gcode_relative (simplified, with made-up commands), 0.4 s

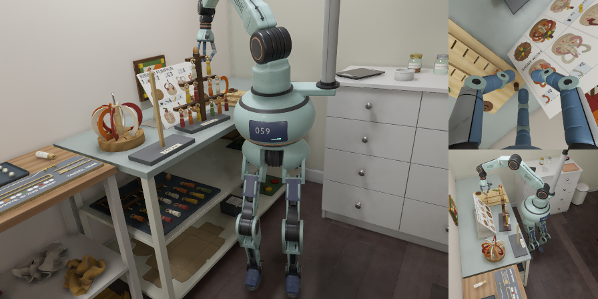R -442 -413 1028, 12 -8 -99, -9 -99 7, 29, tips 0 -23 146, 19 11 146, -20 12 147. Base. Camera 1241 202 1283, -87 -28 -40, -28 96 -7

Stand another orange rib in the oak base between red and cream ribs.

G91 G1 X-83.6 Y37.7 Z-25.4 A1.1 B-2.5 C-7.7 S29.3
